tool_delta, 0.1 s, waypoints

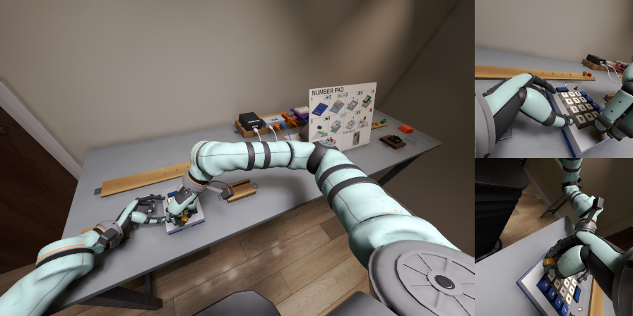R -110 439 193, 2 100 0, -82 1 -58, 11, tips 10 28 104, 20 49 104, 5 54 106. L -189 455 227, 80 50 34, 39 0 -92, 37, tips 16 -5 105, 16 -74 106, 6 -37 61. Base. Camera 490, 6 70 71, 100 -8 0

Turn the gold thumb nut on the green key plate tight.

R499500500499500529489t505519493i498493497m499489495 L497500502500498500501t496500500i497501500m500500500 B500500500
